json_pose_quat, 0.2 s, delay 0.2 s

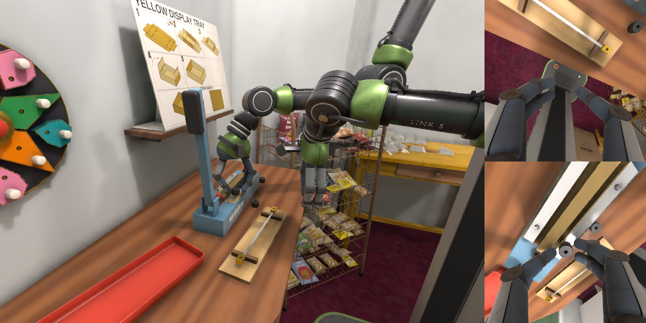R 511 68 86, -4 -3 -100, -72 -69 5, 26, tips 0 -22 145, 12 21 147, -12 21 146. L 316 107 118, 0 0 -100, 32 -95 0, 30, tips 0 24 145, 12 -23 146, -12 -23 146. Base. Camera 296 620 382, 31 -88 -35, -94 -34 2
{"right": {"position": [0.511, 0.068, 0.086], "rotation": [0.021, 0.919, -0.393, -0.010], "gripper": 0.026, "thumb": [0.000, -0.022, 0.145], "index": [0.012, 0.021, 0.147], "middle": [-0.012, 0.021, 0.146]}, "left": {"position": [0.316, 0.107, 0.118], "rotation": [0.000, -0.987, -0.163, 0.001], "gripper": 0.030, "thumb": [0.000, 0.024, 0.145], "index": [0.012, -0.023, 0.146], "middle": [-0.012, -0.023, 0.146]}, "base": [0.000, 0.000, 0.000]}

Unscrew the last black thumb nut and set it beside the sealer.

{"right": {"rotation": [0.022, 0.919, -0.392, -0.010], "gripper": 0.016, "thumb": [0.000, -0.018, 0.145], "index": [0.012, 0.015, 0.147], "middle": [-0.012, 0.016, 0.146]}, "left": {"position": [0.316, 0.108, 0.118]}}
